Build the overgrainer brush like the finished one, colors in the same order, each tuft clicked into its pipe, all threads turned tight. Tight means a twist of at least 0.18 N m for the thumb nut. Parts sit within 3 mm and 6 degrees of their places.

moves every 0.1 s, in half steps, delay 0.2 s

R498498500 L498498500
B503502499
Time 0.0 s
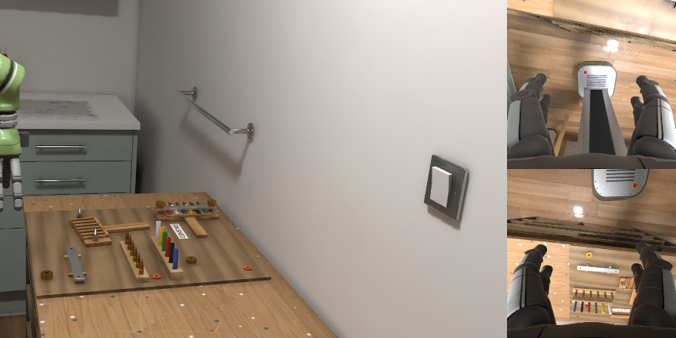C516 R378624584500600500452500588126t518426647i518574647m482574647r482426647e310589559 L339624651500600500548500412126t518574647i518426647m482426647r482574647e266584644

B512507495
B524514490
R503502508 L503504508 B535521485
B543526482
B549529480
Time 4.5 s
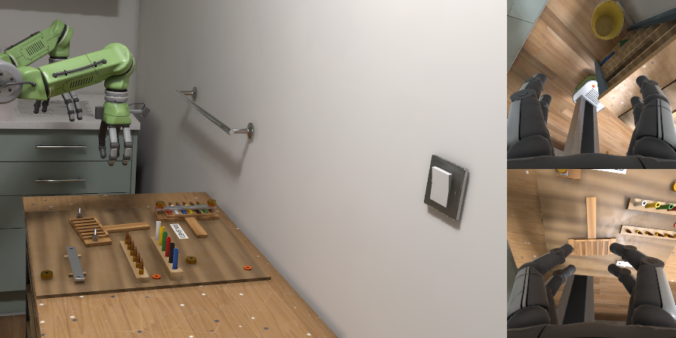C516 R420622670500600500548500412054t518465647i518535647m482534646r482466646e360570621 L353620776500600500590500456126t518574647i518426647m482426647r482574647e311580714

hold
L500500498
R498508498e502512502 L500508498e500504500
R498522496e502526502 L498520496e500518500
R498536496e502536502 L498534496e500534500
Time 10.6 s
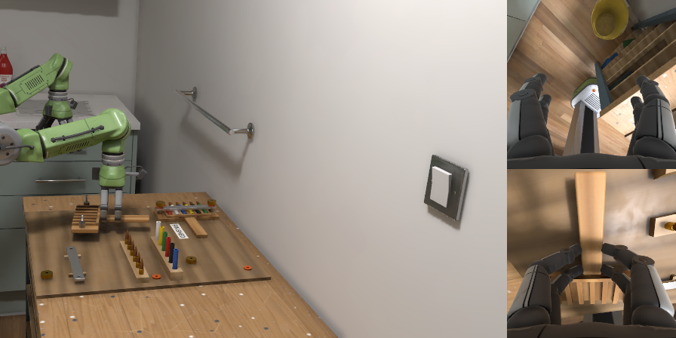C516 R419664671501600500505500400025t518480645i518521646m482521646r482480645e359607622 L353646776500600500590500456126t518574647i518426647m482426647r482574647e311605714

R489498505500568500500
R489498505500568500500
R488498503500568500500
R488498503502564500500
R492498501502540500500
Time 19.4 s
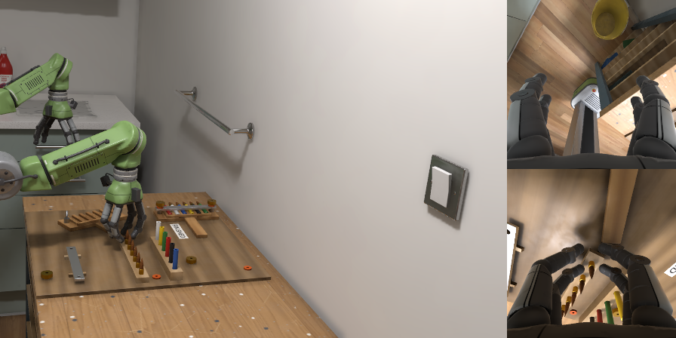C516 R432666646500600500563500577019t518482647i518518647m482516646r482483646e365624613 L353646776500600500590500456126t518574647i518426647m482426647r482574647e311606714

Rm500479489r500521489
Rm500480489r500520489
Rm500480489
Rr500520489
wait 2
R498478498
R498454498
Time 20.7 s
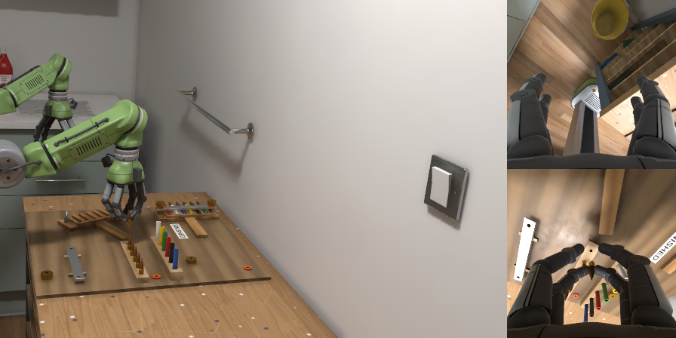C516 R434650646500600500563500577019t518482646i518518647m482509644r482490644e369614615 L353646776500600500590500456126t518574647i518426647m482426647r482574647e311606714

R563494523
R554504518
R542504513
R521500506
hold
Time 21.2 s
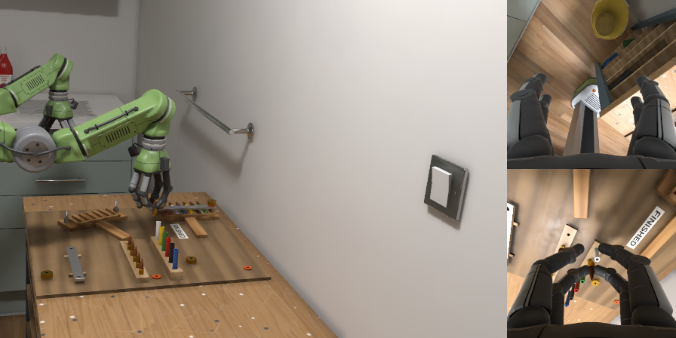C516 R450647652499600500563501577019t518482646i518518647m482509644r482490644e383607621 L353646776500600500590500456126t518574647i518426647m482426647r482574647e311606714

hold
hold
R498510500
R498520500
R498520500
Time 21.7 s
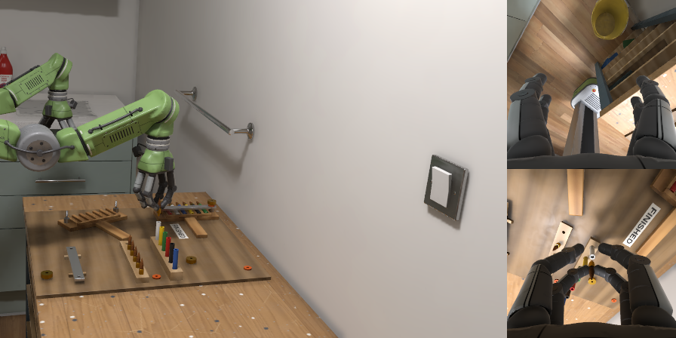C516 R450647653500600500563500577019t518482646i518518647m482509644r482490644e384608621 L353646776500600500590500456126t518574647i518426647m482426647r482574647e311606714

R498516498
R498512496
R498512496
R498516496
R498518498
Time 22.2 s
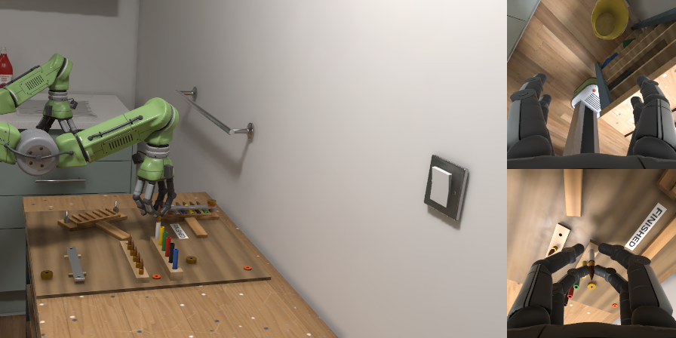C516 R450652653500600500563500577019t518482646i518518647m482509644r482490644e383610621 L353646776500600500590500456126t518574647i518426647m482426647r482574647e311606714

R494520497
R493526495
R493530495
R493532495
R493532495
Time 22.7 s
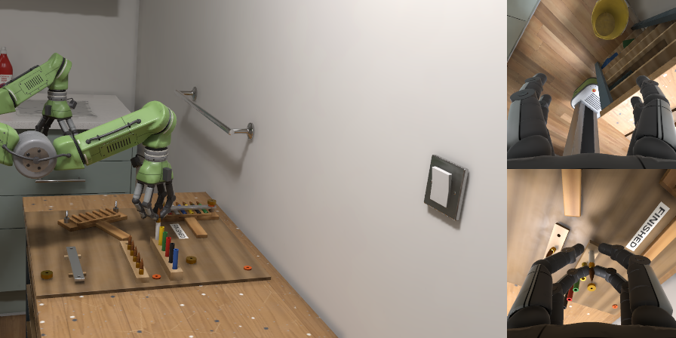C516 R450654653502600500563499577019t518482646i518518647m482509642r482491642e382612621 L352646776500600500590500456126t518574647i518426647m482426647r482574647e312606715

hold
R496520496
R496510496
R498500496
R500492496
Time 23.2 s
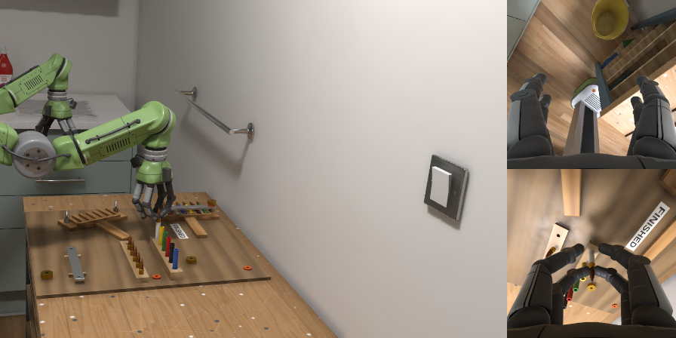C516 R450654653502600500563499577019t518482646i518518647m482510642r482491642e382612621 L353646776500600500590500456126t518574647i518426647m482426647r482574647e312606715

R498492498
hold
R496496496
hold
hold
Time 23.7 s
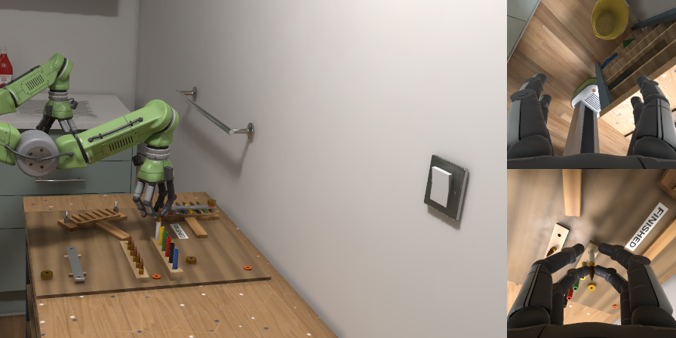C516 R450653653500600500563500577019t518482646i518518647m482510643r482490643e383611621 L353646776500600500590500456126t518574647i518426647m482426647r482574647e311606714

hold
Rm500499498r500501498
Rm500510498r500490498
hold
Rm500510497r500490497
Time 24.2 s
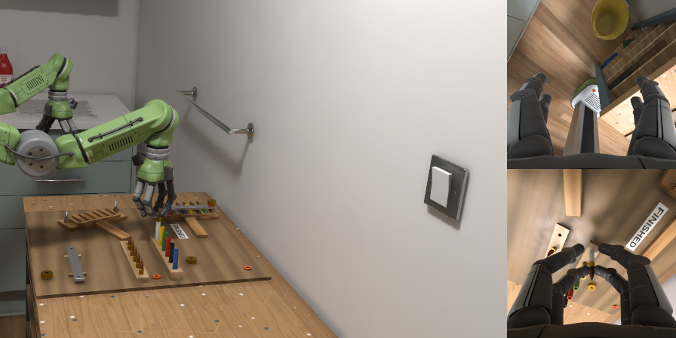C516 R451653653500600500563500577019t518482646i518518647m482512642r482488642e383611621 L353646776500600500590500456126t518574647i518426647m482426647r482574647e311606714

Rm500508502r500492502
Rm500502504r500498504
Rm500497504r500503504
Rm500497504r500503504
hold
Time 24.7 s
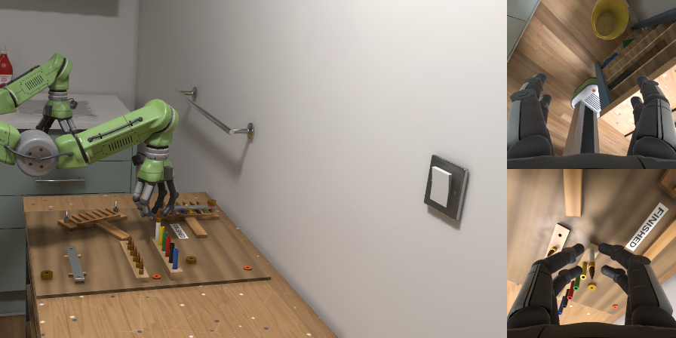C516 R450653653500600500563500577019t518482647i518518647m482521644r482479644e383611621 L353646776500600500590500456126t518574647i518426647m482426647r482574647e311606714

hold
R496508500481500478500
R494516503462500454500
R490518503456500447500
R492518503455500445500
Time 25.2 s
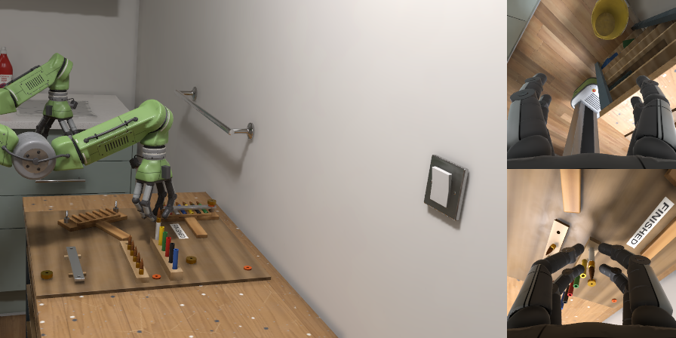C516 R451655653516598487563500577019t518482647i518518647m482520646r482480646e376615624 L353646776500600500590500456126t518574647i518426647m482426647r482574647e311606714

R496520500457500445500
R498518498460500448500
R500510498474500469500
R500504500491498489500
R500500498
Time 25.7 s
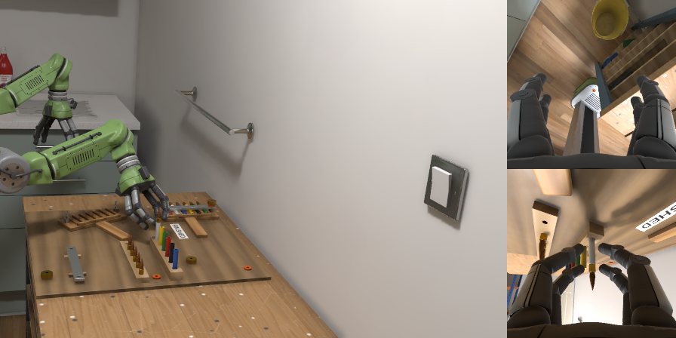C516 R451658652554571455564500577019t518482647i518518647m482520646r482480646e362625627 L353646776500600500590500456126t518574647i518426647m482426647r482574647e311606714

hold
hold
hold
Rm500483496r500517496
hold
Rm500484496r500516496
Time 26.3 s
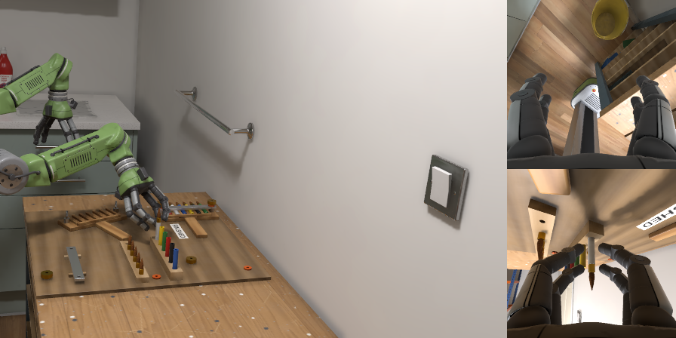C516 R451658652555571455563500578019t518482647i518518647m482519646r482481646e361626627 L353646776500600500590500456126t518574647i518426647m482426647r482574647e311606714

Rm500482494r500517494
Rm500481492r500518492
hold
Rr500519492
hold
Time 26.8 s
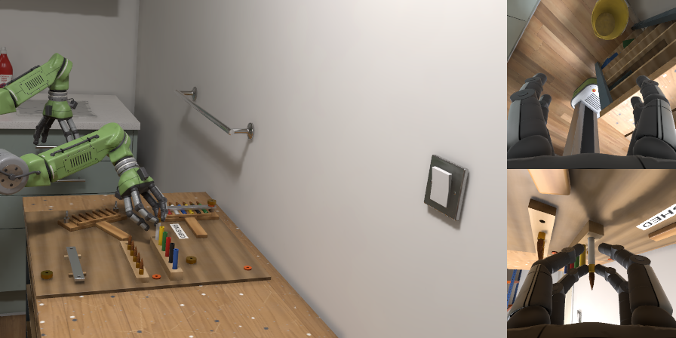C516 R451658652555571455563500578019t518482646i518518647m482511646r482489646e361626627 L353646776500600500590500456126t518574647i518426647m482426647r482574647e311606714

hold
hold
hold
R498502496
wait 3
R498478498
R494456501502496502500
R471454507510468513500
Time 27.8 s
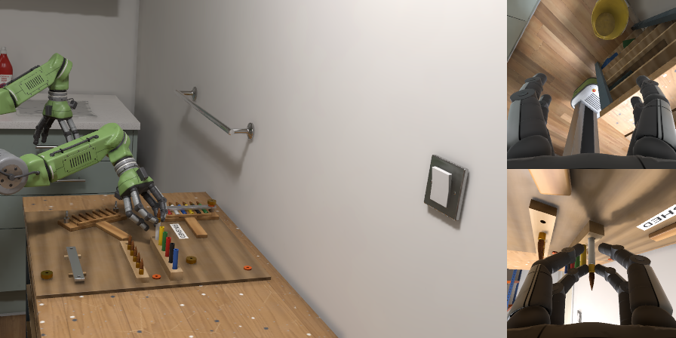C516 R451658652555571455563500578019t518482646i518518647m482511646r482489646e361625627 L353646776500600500590500456126t518574647i518426647m482426647r482574647e311606714

R445468514515436528500
R431486516515418541500
R430500518511410545500
R434508522504406548500
R436512523494406549500
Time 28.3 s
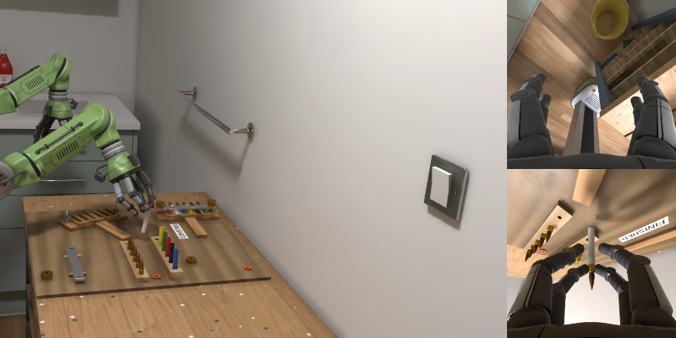C516 R439651657550586490518501598019t518482646i518518647m482511646r482489646e354628617 L353646776500600500590500456126t518574647i518426647m482426647r482574647e311606714

R441512527485406548500
R443510529477406545500
R441510533471404542500
R442510535464406534500
R442510537459406525500
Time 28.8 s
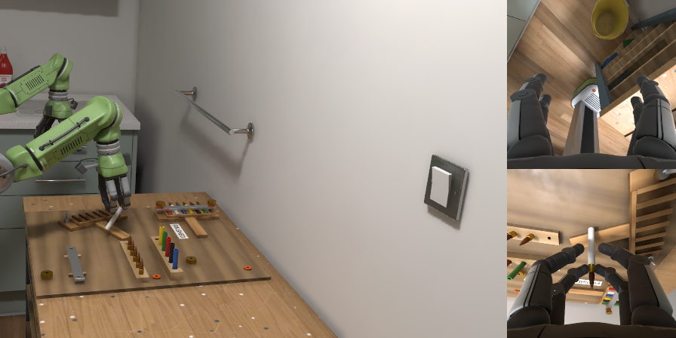C516 R421654665507600503434502575019t518482646i518518647m482511646r482489646e360617620 L353646776500600500590500456126t518574647i518426647m482426647r482574647e312606715

R440512541456406519500
R439514545453406509500
R437516546452406502500
R433516544453408491500
R434514542458412485500e432494538 Le502502502
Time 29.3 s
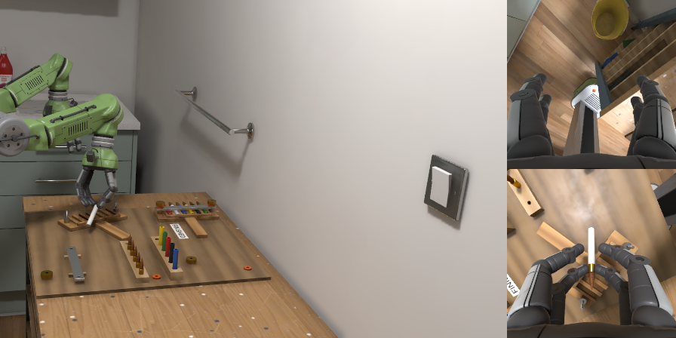C516 R405658676504592462400501494019t518482646i518518647m482511646r482489646e356601638 L353646776500600500590500456126t518574647i518426647m482426647r482574647e311606714

R442512537466424482500e436508519
R453510528476440483500e446518504
R473508513487466489500
R492502503
hold
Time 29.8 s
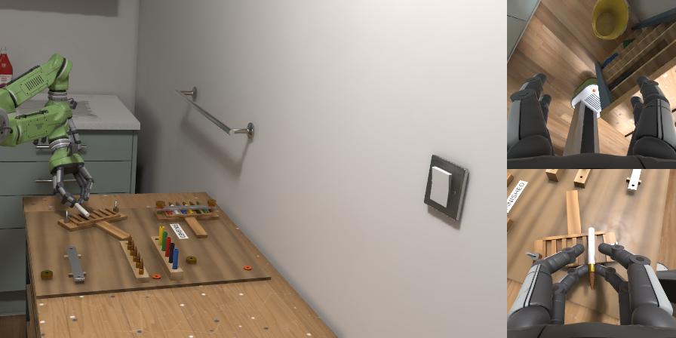C516 R391661686548573451428500430019t518482646i518518647m482511646r482489646e341603643 L353646776500600500590500456126t518574647i518426647m482426647r482574647e312606714

hold
hold
hold
R496508496
R496516498502498500500
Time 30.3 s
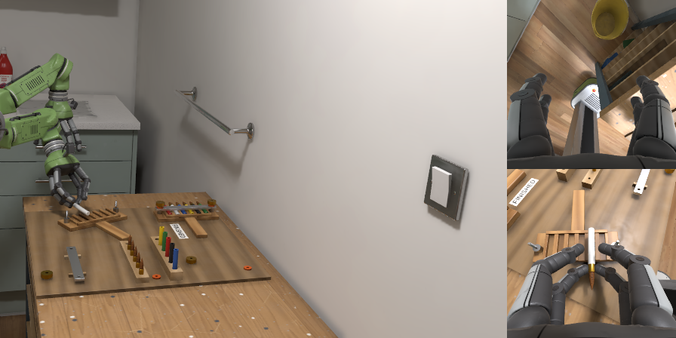C516 R391661686549572451429500429019t518482646i518518647m482511646r482489646e341603643 L353646776500600500590500456126t518574647i518426647m482426647r482574647e312606714

R498518498
R498516498500500500500
R500512498
R500508498
R500504496
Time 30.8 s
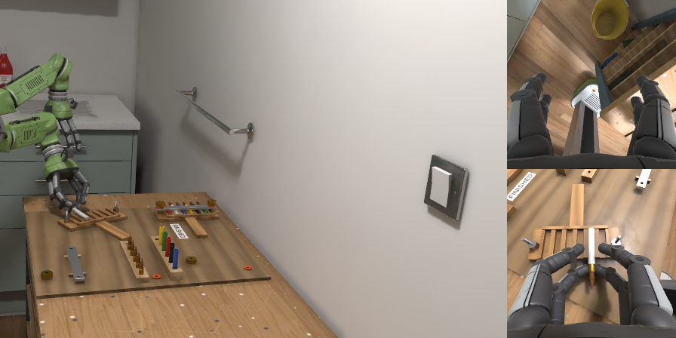C516 R390665687549572451430500429019t518482646i518518647m482511646r482489646e341605643 L353646776500600500590500456126t518574647i518426647m482426647r482574647e312606714

R501502494
R503500494
R503500494
hold
R500498496
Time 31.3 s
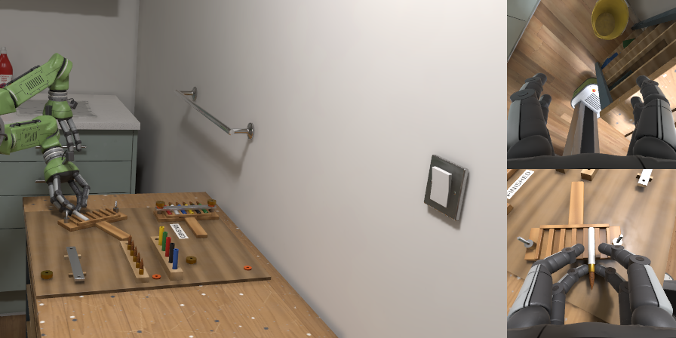C516 R391666686549572451430500429019t518482646i518518647m482511646r482489646e341606643 L353646776500600500590500456126t518574647i518426647m482426647r482574647e312606714

hold
hold
Rm500503499r500498499
Rm500511500r500489500
Rm500512499r500488499
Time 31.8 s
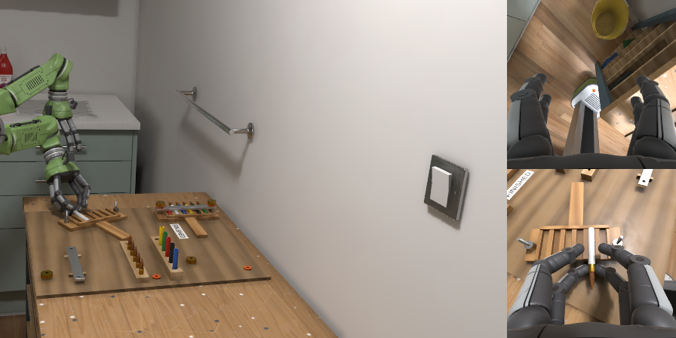C516 R391666686549572451430500429019t518482646i518518647m482511646r482489646e341606643 L353646776500600500590500456126t518574647i518426647m482426647r482574647e312606715

Rm500510500r500489500
Rm500500501r500499500
Rm500496501r500504501
Rm500494501r500506501
Rm500496500
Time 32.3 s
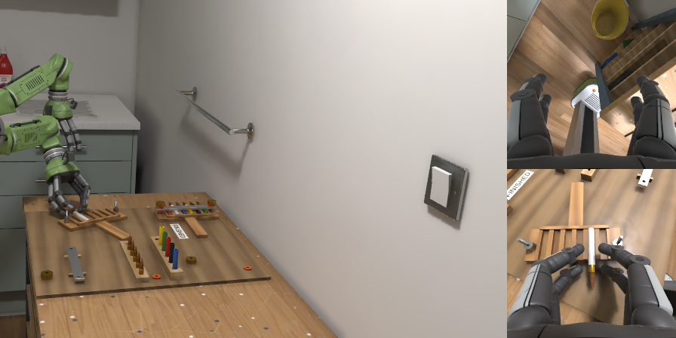C516 R391666686549572451430500429019t518482646i518518647m482520647r482479646e341606643 L353646776500600500590500456126t518574647i518426647m482426647r482574647e312606714

hold
hold
R512468483504522504500
R526442465509548507500
R541454451515572508500e559464505
R549480440521588510500
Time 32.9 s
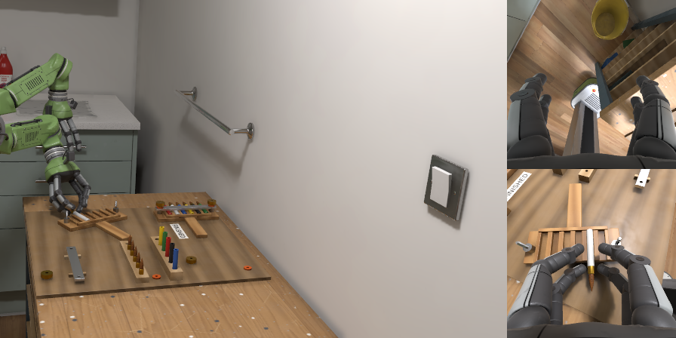C516 R393662683542574448422500437019t518482647i518518647m482517647r482483647e345601643 L353646776500600500590500456126t518574647i518426647m482426647r482574647e312606715

R553492436525596507500
R551492434525596503500
R547492434524596497500
R543492437521596494500
R541494439521596490500
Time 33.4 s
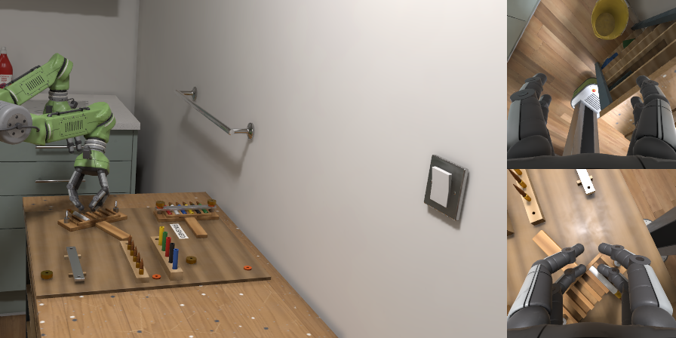C516 R405658667492587452402500518019t518482647i518518647m482517647r482483647e363598636 L353646776500600500590500456126t518574647i518426647m482426647r482574647e312606715

R542494441518594486500
R542494443514594482500e505522439
R544496447512596479500e498518444
R545496451507596477500e490516451
R545494453503596475500
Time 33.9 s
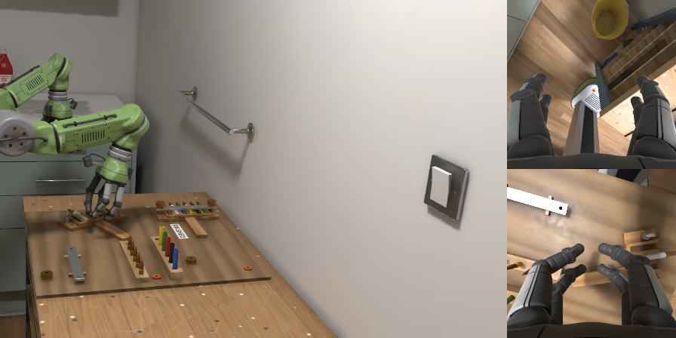C516 R416657652474596487454500589019t518482647i518518647m482517647r482483647e367602618 L353646776500600500590500456126t518574647i518426647m482426647r482574647e312606715

R547496454499594476500
R549498454495594476500e495538478 Le502498502
R546496461494584479500
R541496467492572483500
R524498479495542491500
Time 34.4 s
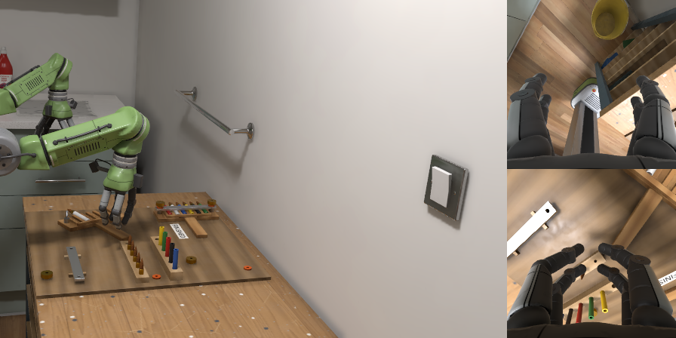C516 R430656640494600503541500591019t518482647i518518647m482517647r482483647e364611610 L353646776500600500590500456126t518574647i518426647m482426647r482574647e312606715

R505498491498514496500
R498498498
hold
hold
hold
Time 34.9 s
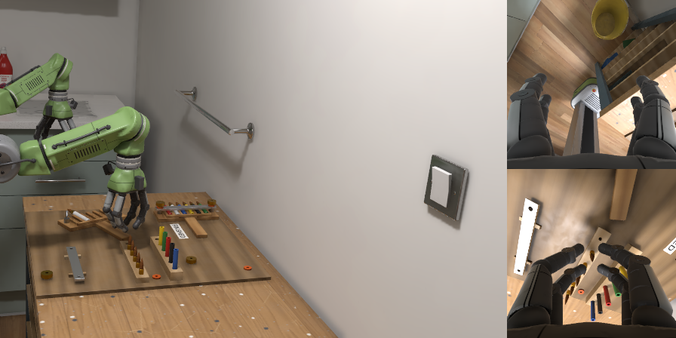C516 R435656637500600500564500577019t518482647i518518647m482517647r482483647e365612610 L353646776500600500590500456126t518574647i518426647m482426647r482574647e312606715

hold
R498500500
hold
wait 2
R500514498
R500530498
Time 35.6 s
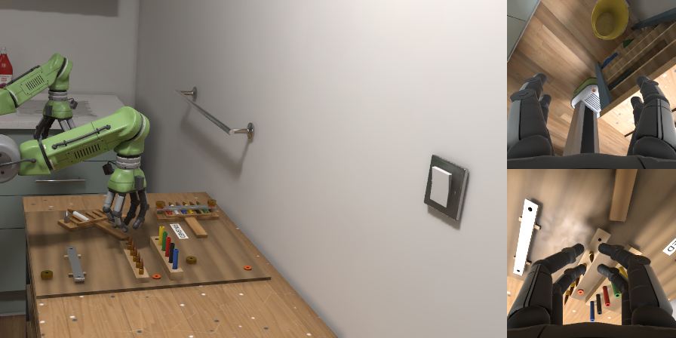C516 R435656637500600500563500577019t518482647i518518647m482517647r482483647e365613610 L353646776500600500590500456126t518574647i518426647m482426647r482574647e312606715

R500536498
R498536498
R498530498
R498522498
R500512498
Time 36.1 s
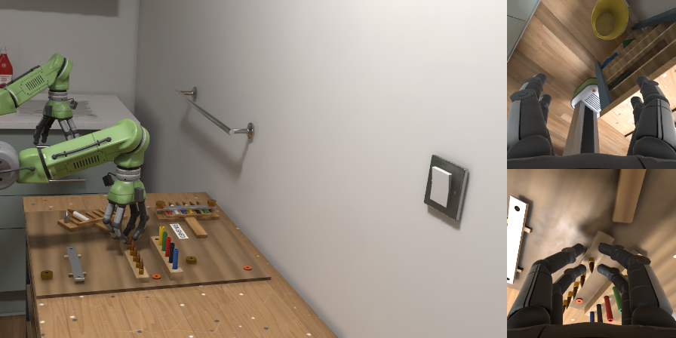C516 R435665637500600500563500577019t518482647i518518647m482517647r482483647e364617610 L353646776500600500590500456126t518574647i518426647m482426647r482574647e312606715

hold
hold
R498498498
Rm500491500r500509500
Rm500479490r500522490
Rm500479490r500520490
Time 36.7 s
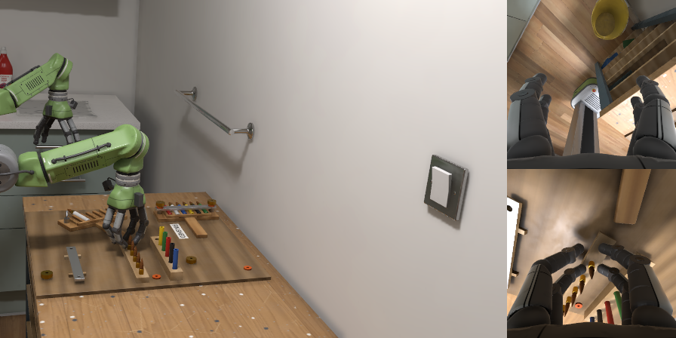C516 R435667637500600500563500577019t518482647i518518647m482515647r482485647e364618610 L353646776500600500590500456126t518574647i518426647m482426647r482574647e312606715

Rm500480489r500520489
Rm500479489r500521489
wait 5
R498478498
R498454498
R500434498
